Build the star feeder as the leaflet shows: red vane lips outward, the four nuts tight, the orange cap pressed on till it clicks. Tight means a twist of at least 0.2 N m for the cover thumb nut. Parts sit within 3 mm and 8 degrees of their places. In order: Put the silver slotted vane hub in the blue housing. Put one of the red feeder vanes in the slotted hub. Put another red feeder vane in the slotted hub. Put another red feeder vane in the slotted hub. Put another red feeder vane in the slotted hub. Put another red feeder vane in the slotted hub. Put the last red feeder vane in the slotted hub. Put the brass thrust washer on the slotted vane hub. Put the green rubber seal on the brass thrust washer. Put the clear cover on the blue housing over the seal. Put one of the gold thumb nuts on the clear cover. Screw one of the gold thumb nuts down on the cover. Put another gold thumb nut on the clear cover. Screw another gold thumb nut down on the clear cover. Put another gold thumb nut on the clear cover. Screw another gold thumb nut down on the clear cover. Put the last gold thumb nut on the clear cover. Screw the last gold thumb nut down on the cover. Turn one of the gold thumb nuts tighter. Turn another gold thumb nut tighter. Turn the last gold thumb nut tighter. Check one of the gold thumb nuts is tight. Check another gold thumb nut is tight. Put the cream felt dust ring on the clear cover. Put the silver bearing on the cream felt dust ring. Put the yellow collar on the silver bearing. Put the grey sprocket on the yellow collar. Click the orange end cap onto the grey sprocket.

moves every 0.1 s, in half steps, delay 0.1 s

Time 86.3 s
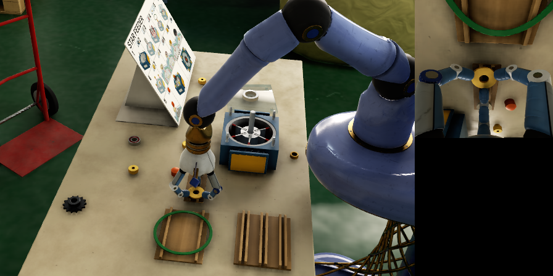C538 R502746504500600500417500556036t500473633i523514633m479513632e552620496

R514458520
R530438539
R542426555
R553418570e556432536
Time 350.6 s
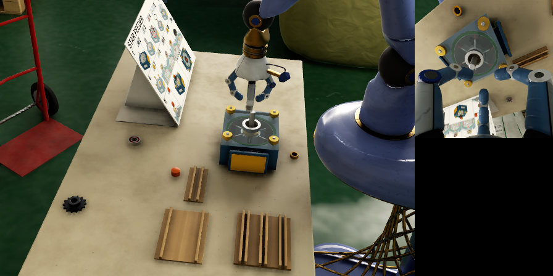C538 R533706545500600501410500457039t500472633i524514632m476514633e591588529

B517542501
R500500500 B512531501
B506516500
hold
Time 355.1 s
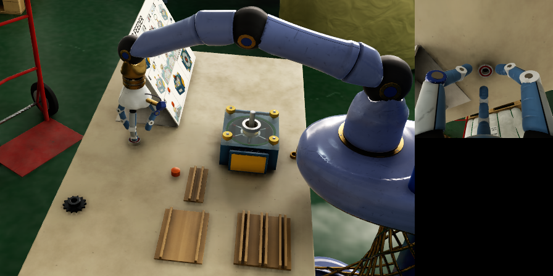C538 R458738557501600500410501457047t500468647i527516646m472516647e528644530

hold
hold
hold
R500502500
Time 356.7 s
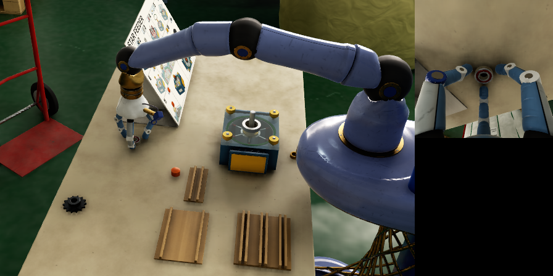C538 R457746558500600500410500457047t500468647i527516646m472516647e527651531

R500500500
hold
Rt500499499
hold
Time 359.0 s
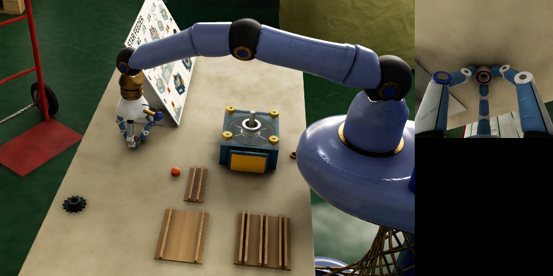C538 R457746558500600500410500457029t500477646i520511646m480511646e528648531

R556438496
R585430497
R605426495
R614428493
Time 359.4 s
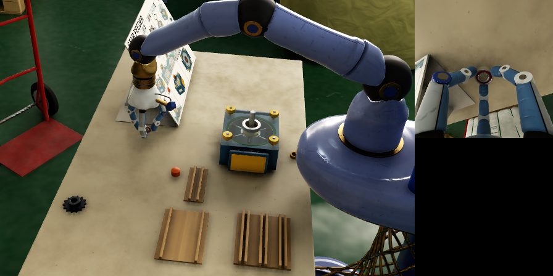C538 R468735557499600500410500457029t500477646i520511646m480511646e533631528

R620432493
R622436494
R626442495498500496500e584416486
R629452495
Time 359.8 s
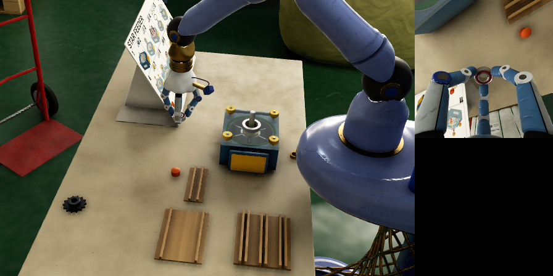C538 R495719555499600500410499457029t500477646i520511646m480511646e554603525

R630460494
R631464495
R625470497
R615478496
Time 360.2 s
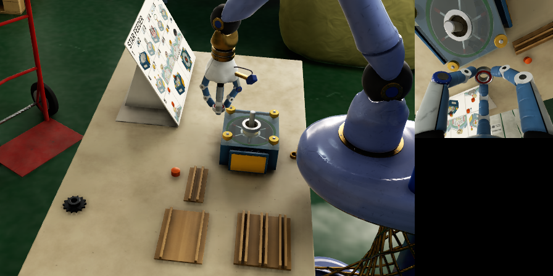C538 R519712554499600500410499457029t500477646i520511646m480511646e570592524

R585494497
R555508498
R527510500
R510504501i486494493m514493493
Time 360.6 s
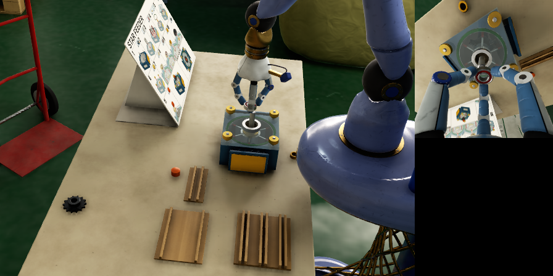C538 R537710553499600500410499457029t500477646i520511646m480511646e583586524

hold
hold
hold
R498502499
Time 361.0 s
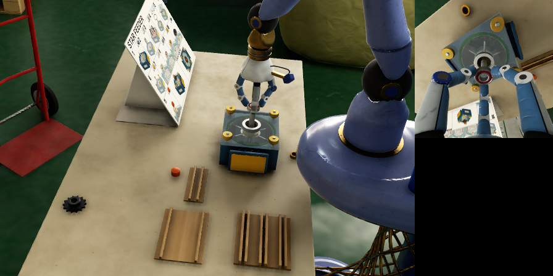C538 R539711553500600500410500457029t500477646i520511646m481511646e583586524

R498504499
R498508499
R500510500
R500512500
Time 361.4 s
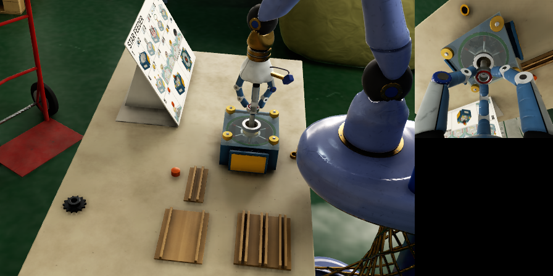C538 R539711553501600500410500457029t500477646i520511646m481511646e582587524

R501512498
R501510498
R500510500
R498512499
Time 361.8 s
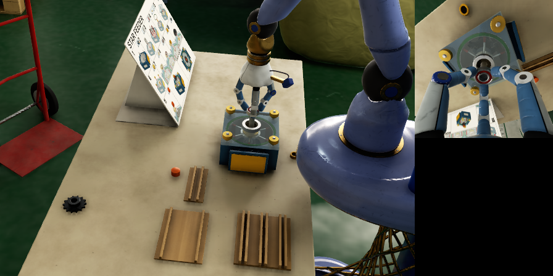C538 R539714553501600500410500457029t500477646i520511646m481511646e580587524

R498512499
R500512500
R500512500
R500512500
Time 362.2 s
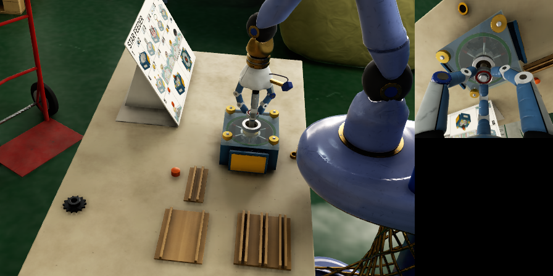C538 R539717553501600500410500457029t500477646i519511646m480511646e577589525

R500510500
R498510499
R498512499
R500512500
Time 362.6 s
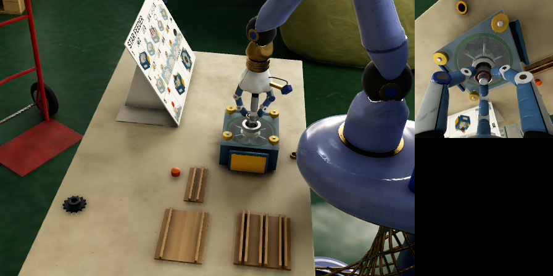C538 R539719553501600500410500457029t500477646i519511646m480511646e576589525

R500512500
R498512499
R498512499
R500510500
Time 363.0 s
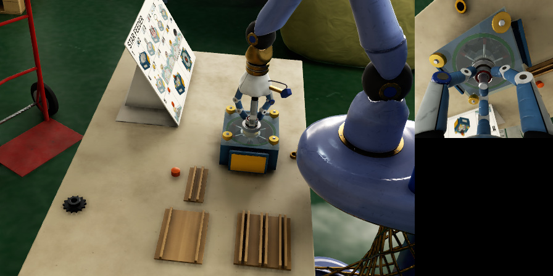C538 R539722553501600500410500457029t500477646i519511646m481511646e573590526

hold
hold
hold
Rt500507497i490496496m510496496
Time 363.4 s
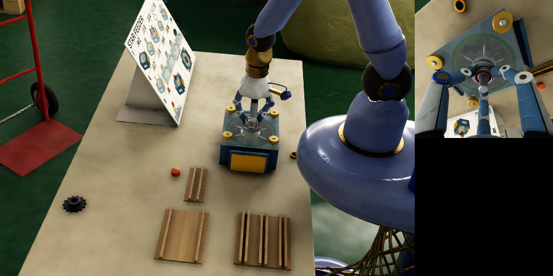C538 R539723553501600500410500457029t500477646i519511646m481511646e572591526

Rt500502499i497499499m503499499
Rt500499500i501500500m499500500
Rt500499500i501501500m499500500
Rt500498500i501501500m499501500
Rt500498500i502501500m498501500
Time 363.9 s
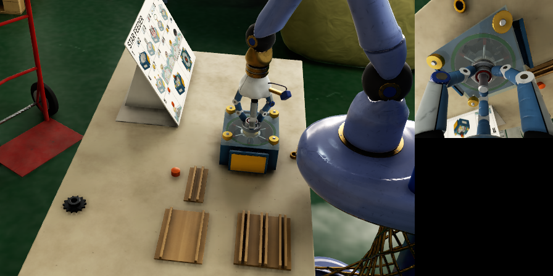C538 R539723553501600500410500457033t500475646i521512646m479512646e572591526

Rt500496500i503502500m496502500
Ri503502500m496502500
hold
hold
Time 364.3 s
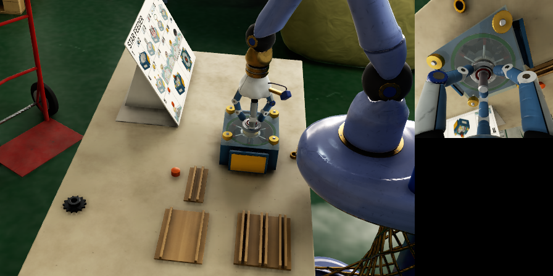C538 R539723553501600500410500457041t500471646i524514646m475514646e572591526

Ri501501500m499501500
Rt500499500
hold
Ri501500500
hold
R500492500
R500466500
R500438500
R500420500
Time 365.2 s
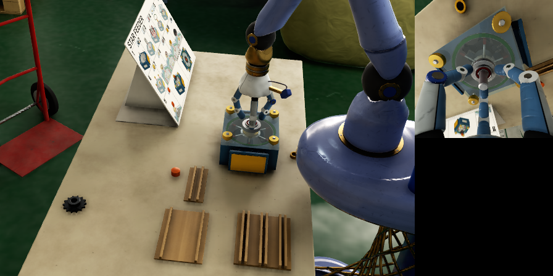C538 R539720553501600500410500457044t500470646i526515646m474515646e575590526

R500424500
R500454500500500497500
hold
hold
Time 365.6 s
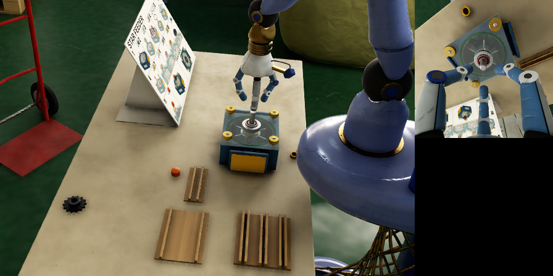C538 R539706553500600500410500457044t500470646i526515646m474515646e587585523

hold
R502498501
B496504500
B490512500
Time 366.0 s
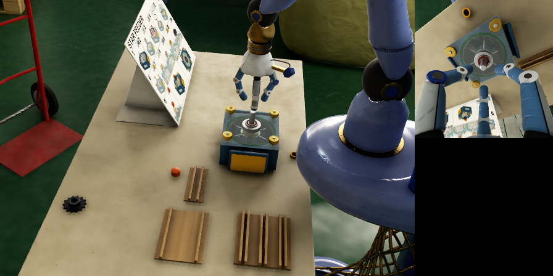C538 R539706553501600499410501457044t500470646i526515646m474515646e587585523

B483519500
B479524500
R500500500 B475528499
B474530499
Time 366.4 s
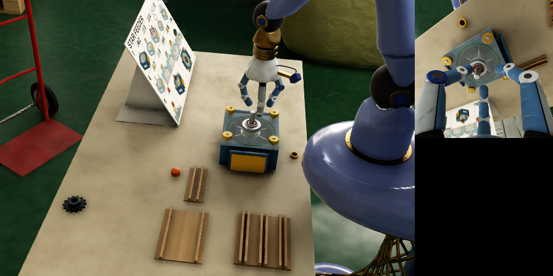C538 R542706544501600499410501457044t500470646i526515646m474515646e591585515

B475529500
B477526500
B481521500
B487515500
